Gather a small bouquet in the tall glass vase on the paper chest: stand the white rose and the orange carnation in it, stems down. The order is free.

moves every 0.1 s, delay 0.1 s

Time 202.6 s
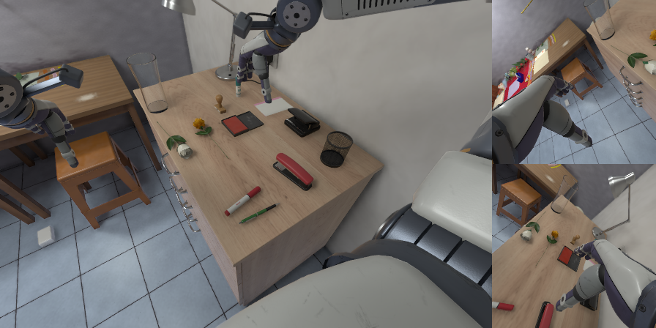C548 R510566378500600500446500584096t515488623i521606624m504606625r487607622l472604602e595499318 L409579339500600500554500416096t515512623i521394624m504394625r487393622l472396602e385566252 E467548

hold
B500500498
B500500492
B500500483
B500501474
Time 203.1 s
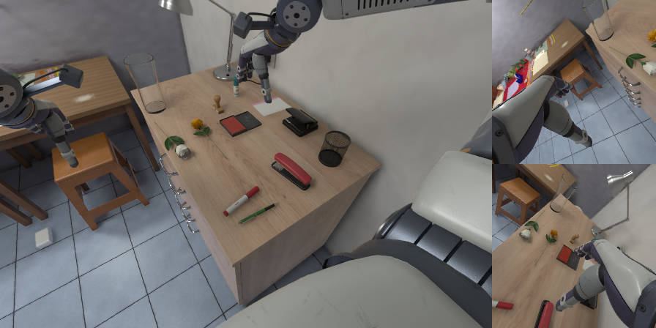C548 R510566378500600500446500584096t515488623i521606624m504606625r487607622l472604602e594499319 L409579339500600500554500416096t515512623i521394624m504394625r487393622l472396602e385566252 E467548

B500501467
B500501459
B500501452
B500502445
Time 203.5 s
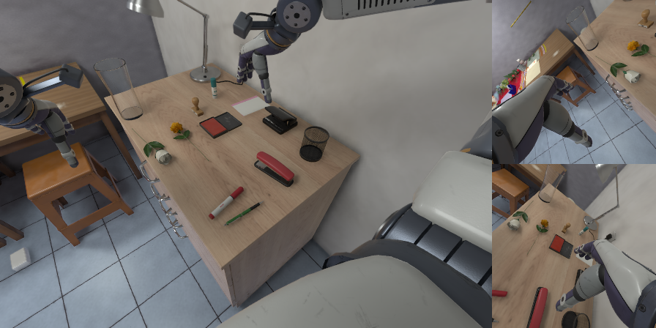C548 R510566378500600500446500584096t515488623i521606624m504606625r487607622l472604602e595499318 L409579339500600500554500416096t515512623i521394624m504394625r487393622l472396602e385566252 E467548

B500502440
B499502434
B499502429
B500502425
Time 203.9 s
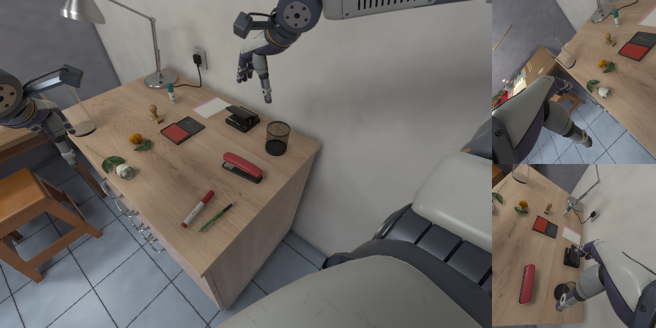C548 R510566378500600500446500584096t515488623i521606624m504606625r487607622l472604602e595499318 L409579339500600500554500416096t515512623i521394624m504394625r487393622l472396602e385566252 E467548

B500502422
B499502420
B498502419
B499502419
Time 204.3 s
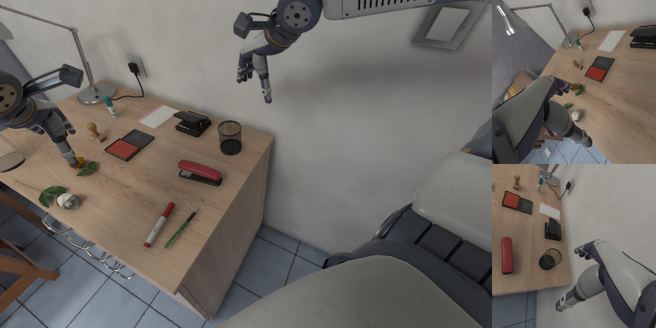C548 R510566378500600500446500584096t515488623i521606624m504606625r487607622l472604602e592499321 L409579339500600500554500416096t515512623i521394624m504394625r487393622l472396602e385565248 E467548

B499502419
B498502419
B498502422
B499502425
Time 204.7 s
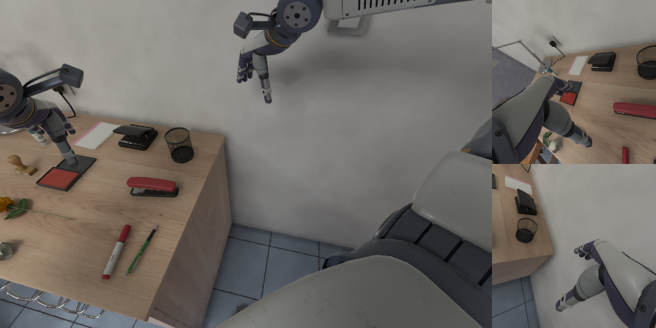C548 R510566378500600500446500584096t515488623i521606624m504606625r487607622l472604602e595499318 L409579339500600500554500416096t515512623i521394624m504394625r487393622l472396602e385565252 E467548

B499502429
B498501434
B498500438
B499501443
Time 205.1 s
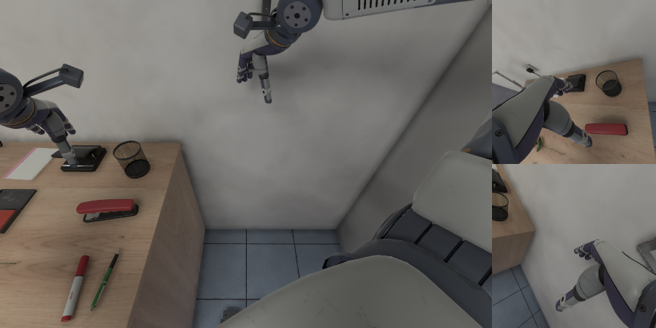C548 R510566378500600500446500584096t515488623i521606624m504606625r487607622l472604602e593499320 L409579339500600500554500416096t515512623i521394624m504394625r487393622l472396602e385565249 E467548

B499501450
B499500458
B499501465
B499500472
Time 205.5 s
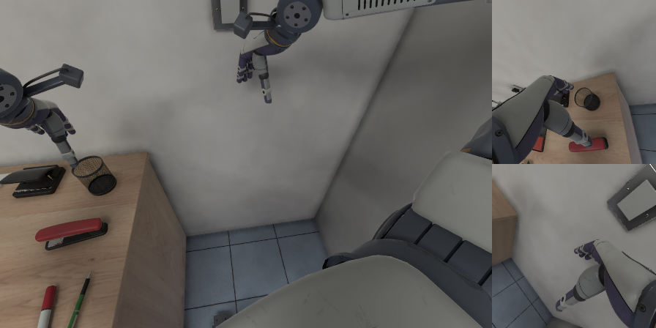C548 R510566378500600500446500584096t515488623i521606624m504606625r487607622l472604602e595499318 L409579339500600500554500416096t515512623i521394624m504394625r487393622l472396602e385565252 E467548

B500500481
B500501489
hold
hold
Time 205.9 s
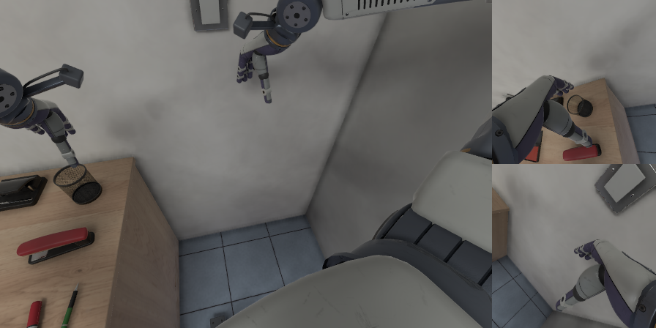C548 R510566378500600500446500584096t515488623i521606624m504606625r487607622l472604602e594499318 L409579339500600500554500416096t515512623i521394624m504394625r487393622l472396602e385566252 E467548

hold
hold
hold
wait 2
E504499
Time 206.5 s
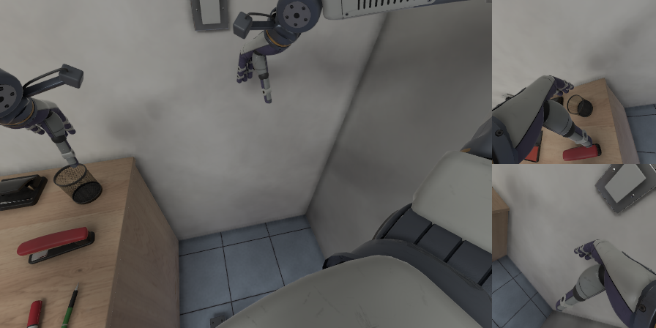C548 R510566378500600500446500584096t515488623i521606624m504606625r487607622l472604602e595499318 L409579339500600500554500416096t515512623i521394624m504394625r487393622l472396602e385566252 E467548

E521494
E549486
E582477
E613469
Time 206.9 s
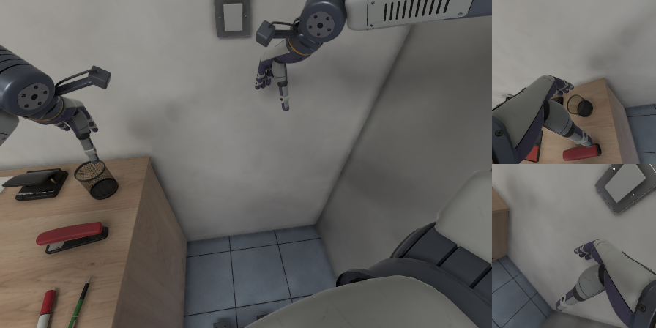C546 R527567375500600500457500590096t515488623i521606624m504606625r487607622l472604602e604499307 L422579349500600500544500410096t515512623i521394624m504394625r487393622l472396602e388566266 E474546

E635462
E648458
E650458
E642460
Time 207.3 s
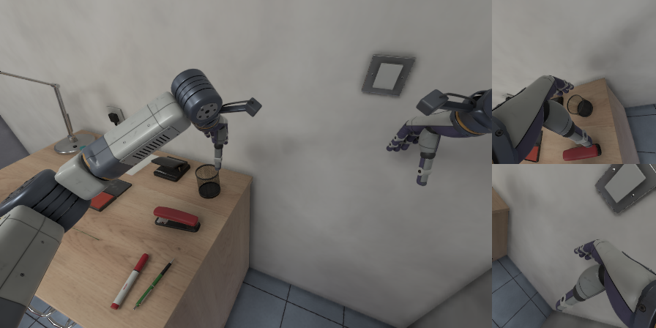C536 R602570337500600500513500599096t515488623i521606624m504606625r487607622l472604602e629503238 L500582373500600500487500401096t515512623i521394624m504394625r487393622l472396602e426569321 E507537

E623466
E594474
E560483
hold
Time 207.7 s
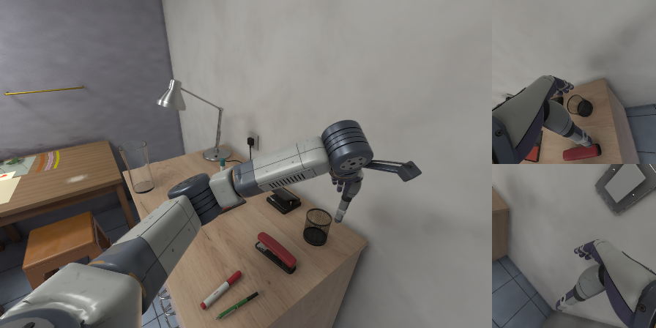C528 R643573273500600500560500580096t515488623i521606624m504606625r487607622l472604602e617506173 L572585355500600500440500420096t515512623i521394624m504394625r487393622l472396602e482573347 E537529

hold
hold
hold
hold
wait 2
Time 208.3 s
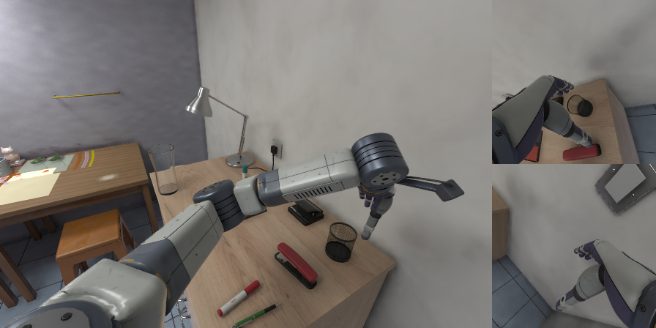C527 R646573263500600500566500575096t515488623i521606624m504606625r487607622l472604602e613506165 L580586350500600500434500424096t515512623i521394624m504394625r487393622l472396602e490573348 E541528

hold
Li501500500r500513502l500503502
Li502500500m501500500r500540494l502524507
Li502500500m502500500r502560468l506556494
Lr503549450l507559464
Lr503522455l504535454
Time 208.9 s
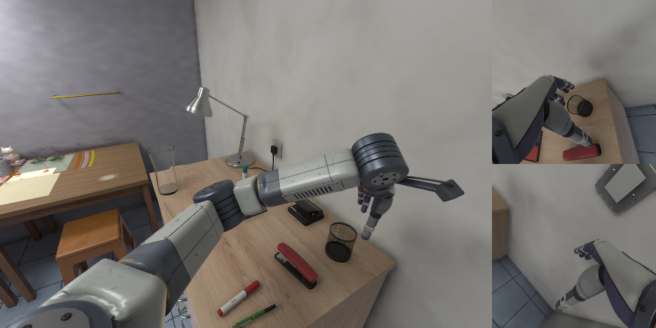C527 R646573263500600500566500575096t515488623i521606624m504606625r487607622l472604602e613506165 L580586350500600500434500424096t515512623i523395624m505394625r488450601l476442604e490573348 E541528

Ll501507469
Ll500499487
Lt500498501i500503501m500502500r500499497
L492501506t500489501i500508501m500511500
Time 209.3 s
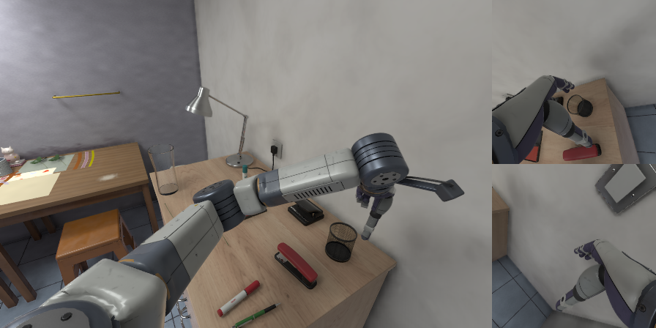C527 R646573263500600500566500575096t515488623i521606624m504606625r487607622l472604602e613506165 L580586350500600500434500424096t515512623i523394624m506394625r490460567l478461562e490573348 E541528

L481503513t500490501
L468506522500501500500i501505500m500505500
L459507528500502500500t500498500m500501500l500500499
L454509532500503500500i500502500m500501500
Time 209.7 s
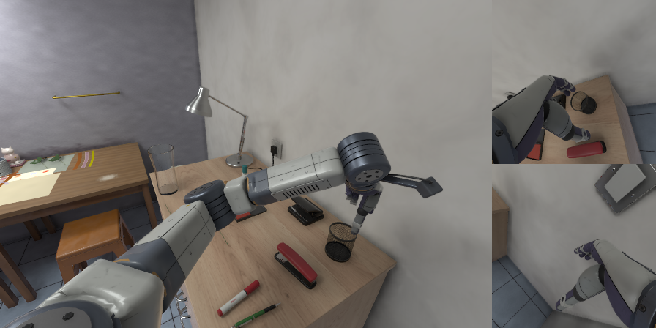C527 R646574263500600500566500575096t515488623i521606624m504606625r487607622l472604602e613506165 L574587354500600500434500425084t515502624i523403625m506404625r490459566l479461560e483574349 E541528

L453509533500504500500
L454509532499504500500
L454509532500504500500e448499497
L453510532500504500500e449495495
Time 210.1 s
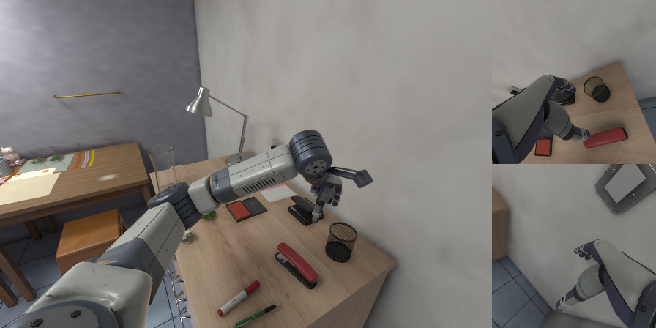C527 R646573263500600500566500575096t515488623i521606624m504606625r487607622l472604602e613506165 L555591367500600500430500428082t515501624i524405625m506405625r490459566l478461559e462577351 E541528

L453510532500504500500
L453510532500503500500
L453510533500503500500
L453511533500503500500
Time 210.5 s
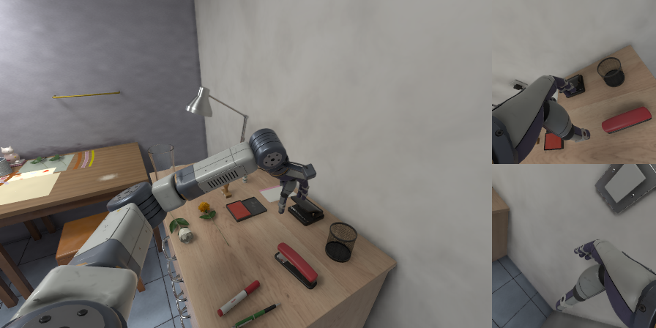C527 R646573263500600500566500575096t515488623i521606624m504606625r487607622l472604602e613506165 L536595380500600500427500432082t515501624i523405625m506405625r490459566l478461559e442575348 E541528

L454511532500504500500
L453511532500504500500
L454511532500504500500
L453512532500503500500
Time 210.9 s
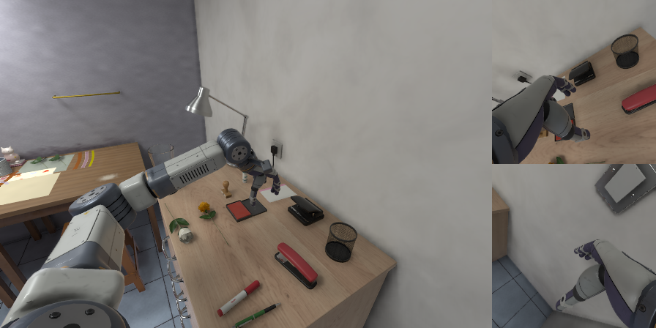C527 R646573263500600500566500575096t515488623i521606624m504606625r487607622l472604602e613506165 L517599394500600500423500436082t515501624i523405625m506405625r490459566l478461559e428573342 E541528

L453513532500503500500
L454513532500503500500
L454514532500504500500
L454515532500504500500
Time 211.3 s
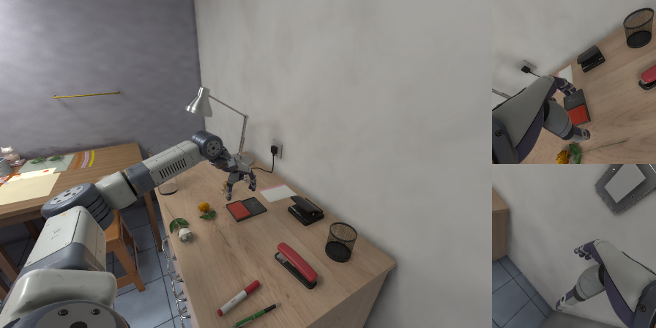C527 R646573263500600500566500575096t515488623i521606624m504606625r487607622l472604602e613506165 L498604407500600500420500440082t515501624i523405625m506405625r490459566l478461559e420570338 E541528

L455515531501504501500
L455516531501503501500
L456518531500504500500e509503505
L458521530500503500500
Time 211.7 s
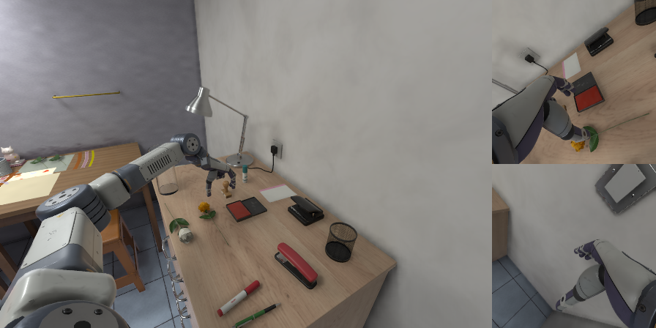C527 R646573263500600500566500575096t515488623i521606624m504606625r487607622l472604602e613506165 L480610420500600500417500444082t515501624i523405625m506405625r490459566l478461559e419571338 E541528

L461523528501503500500
L469525521
L480523513
L490516506500500501500
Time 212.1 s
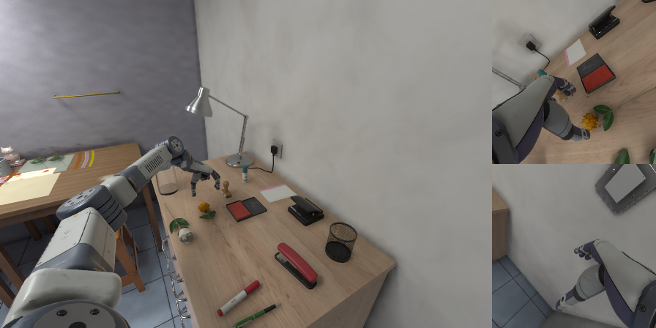C527 R646573263500600500566500575096t515488623i521606624m504606625r487607622l472604602e613506165 L464619431501600500415501447082t515501624i523405625m506405625r490459566l478461559e426573341 E541528

hold
hold
L500500500
hold
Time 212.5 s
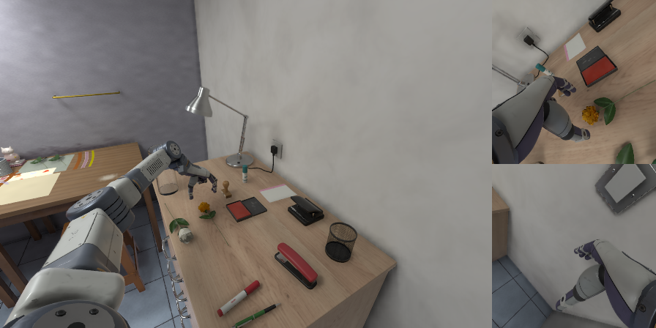C527 R646573263500600500566500575096t515488623i521606624m504606625r487607622l472604602e613506165 L462623432500600500415500447082t515501624i523405625m506405625r490459566l478461559e428575342 E541528

L500504501t500491500i500508500m500508500
L500513500t500488500i500512500m500512500
L501524500t500488500i500512500m500512500
L501533500t500489500i500512500m500512500
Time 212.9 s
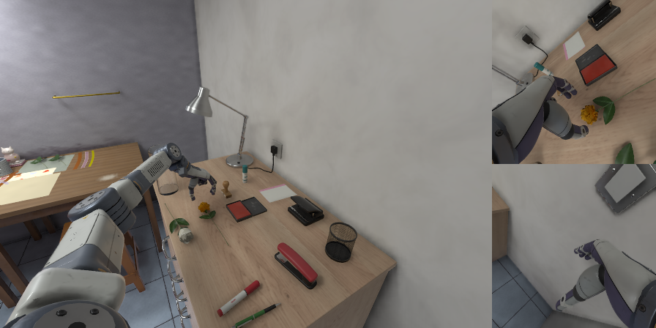C527 R646573263500600500566500575096t515488623i521606624m504606625r487607622l472604602e613506166 L462628432500600500415500447059t516490624i523416625m506416625r490459566l478461559e429577342 E541528

L500534500t499489500i500512500m500512500
L500530500t499490500i500512500m500512500
L500520500t500491500i500505500m500505500
L500510500t500498500i500504500m500505500
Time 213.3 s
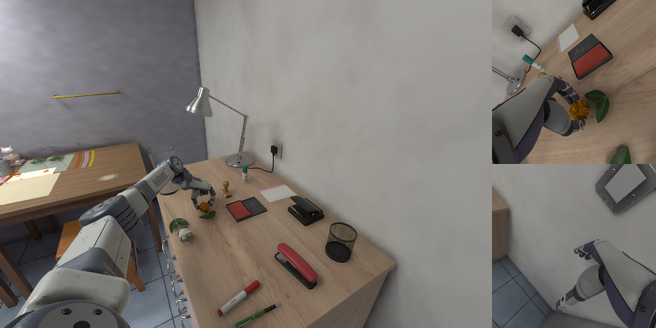C527 R646573263500600500566500575096t515488623i521606624m504606625r487607622l472604602e613506165 L462639432500600500415500447036t515480625i524429626m506429626r490459566l478461559e432580342 E541528

Li500502499m500502499
Lt500497499i500504499m500503499r500500498l501499498
Lt500495499i500502500r500500497
L501500500t500493499i500503500m500503500l501500497
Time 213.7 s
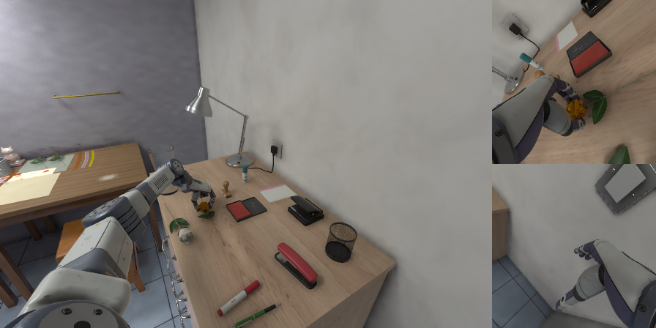C527 R646573263500600500566500575096t515488623i521606624m504606625r487607622l472604602e613506165 L462641432500600500415500447034t515480625i524431625m506430625r490459565l479461558e433582342 E541528

Lr500500497l500500498
Lm500504499r500500497l500500498
Lt501494499i499503499l500499498
Lr500499498
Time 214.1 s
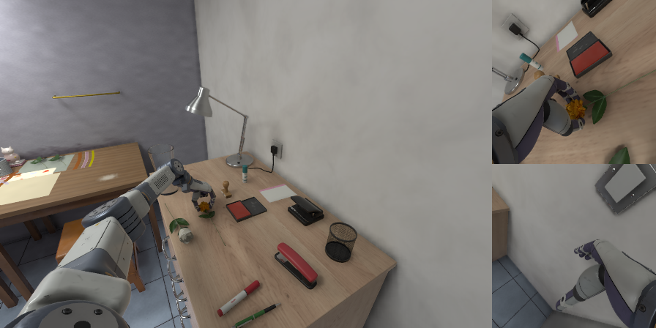C527 R646573263500600500566500575096t515488623i521606624m504606625r487607622l472604602e613506165 L462641432500600500415500447033t515479624i524431625m506430625r490459561l479460555e433582342 E541528

hold
hold
hold
hold
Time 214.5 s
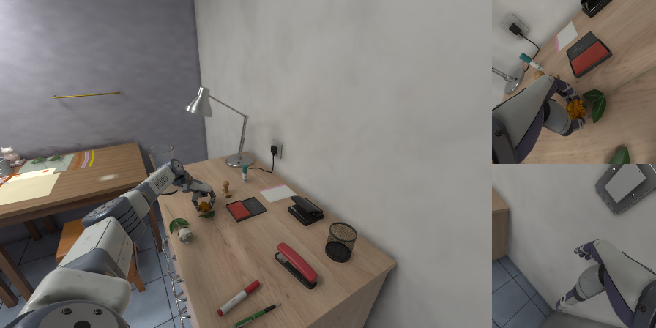C527 R646573263500600500566500575096t515488623i521606624m504606625r487607622l472604602e613506165 L462641432500600500415500447033t515479624i524432625m506430625r491459560l479460554e433582342 E541528

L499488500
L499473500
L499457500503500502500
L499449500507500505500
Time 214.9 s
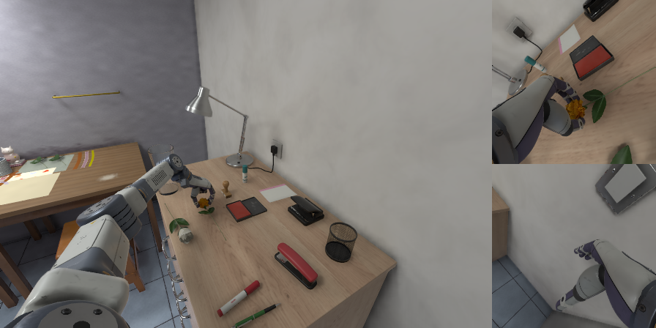C527 R646573263500600500566500575096t515488623i521606624m504606625r487607622l472604602e613506165 L462634432500600500415500447032t515478624i524432625m506431625r491459560l479460554e431580342 E541528

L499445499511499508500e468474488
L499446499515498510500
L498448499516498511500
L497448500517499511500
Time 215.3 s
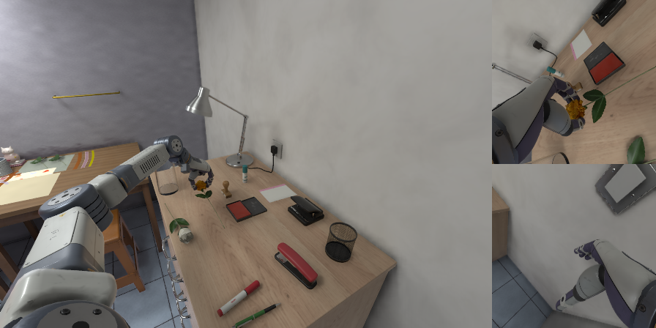C527 R646573263500600500566500575096t515488623i521606624m504606625r487607622l472604602e613506165 L461609433486597520416499445031t515477624i523432625m506431625r491459560l479460554e417568337 E541528

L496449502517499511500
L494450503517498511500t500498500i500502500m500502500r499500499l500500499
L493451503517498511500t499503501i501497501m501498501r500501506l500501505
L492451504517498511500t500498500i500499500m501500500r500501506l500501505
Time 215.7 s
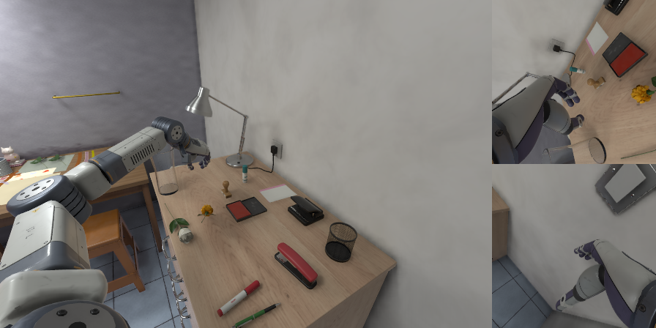C527 R646573263500600500566500575096t515488623i521606624m504606625r487607622l472604602e613506165 L458591434472588539417499444024t516473624i523435625m506434625r490459559l479460554e412563334 E541528

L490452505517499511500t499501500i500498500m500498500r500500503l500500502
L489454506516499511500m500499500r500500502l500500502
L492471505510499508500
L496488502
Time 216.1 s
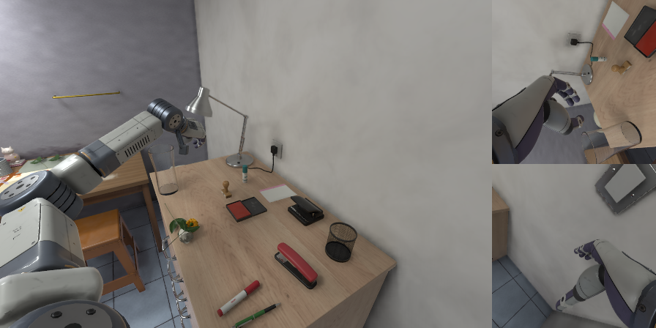C527 R646573263500600500566500575096t515488623i521606624m504606625r487607622l472604602e613506165 L454571437459572557419500442027t515474624i523432625m506432625r490460565l478461559e410559333 E541528

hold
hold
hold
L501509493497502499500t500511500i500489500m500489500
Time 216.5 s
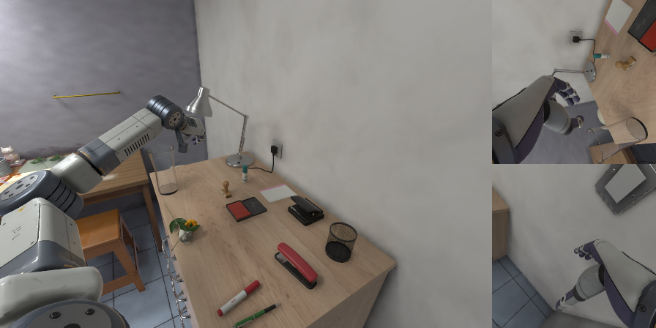C527 R646573263500600500566500575096t515488623i521606624m504606625r487607622l472604602e613506165 L453570437458570557419499442027t515474624i523432625m506432625r490460566l478461560e410559332 E541528

L502518487493503499500t500513500i500487500m500487500
L502524484488505498500
L502524484484507498500i500496500
L502524485483508497500
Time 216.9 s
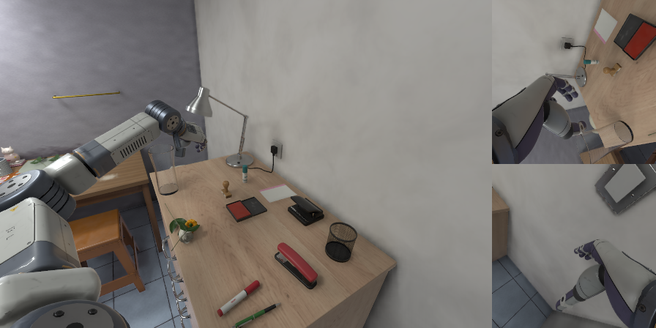C527 R646573263500600500566500575096t515488623i521606624m504606625r487607622l472604602e613506165 L454579431463579549415493448052t515487624i523419625m507419625r490460566l478461560e408558331 E541528

L503524485482508497500
L502524485482508497500
L502524485482508497500
L501525485482508497500
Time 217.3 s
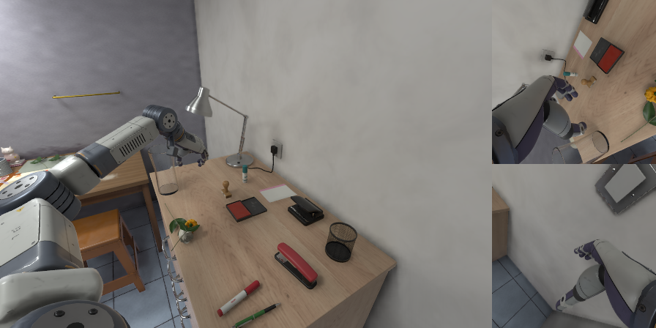C527 R646573263500600500566500575096t515488623i521606624m504606625r487607622l472604602e613506165 L455588425470589534410486459053t515487624i524419625m507419625r490460566l478461560e409559332 E541528

L501526486482508497500
L502526487482508497500
L502526487482508497500
L501526487482508497500
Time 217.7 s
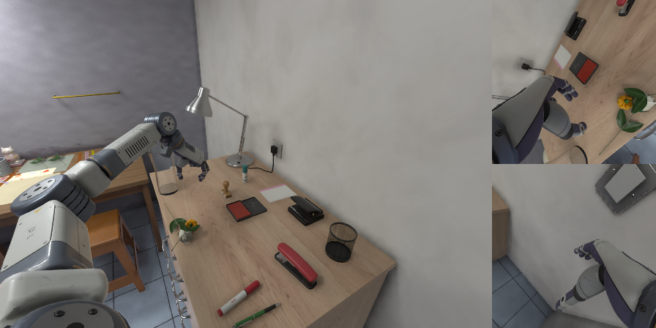C527 R646573263500600500566500575096t515488623i521606624m504606625r487607622l472604602e613506165 L456598419477596514405481474053t515487624i524419625m507419625r490460566l478461560e413563335 E541528

L501527487482508497500
L501528488482508498500
L501528490482508498500
L500529491483508498500
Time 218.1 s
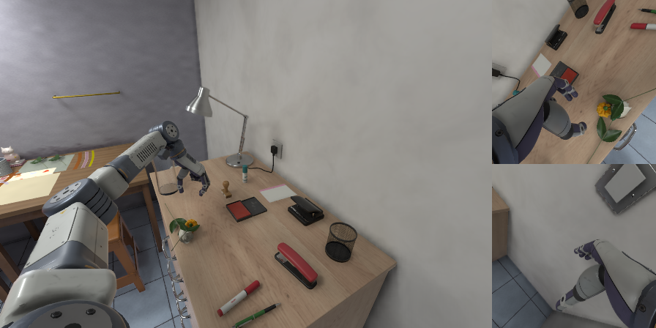C527 R646573263500600500566500575096t515488623i521606624m504606625r487607622l472604602e613506165 L456611412482598489402481492053t515487624i524419625m507419625r490460566l478461560e424570341 E541528

L500529492484507498500
L499527493488506498500
L499523494493504499500
L499514496
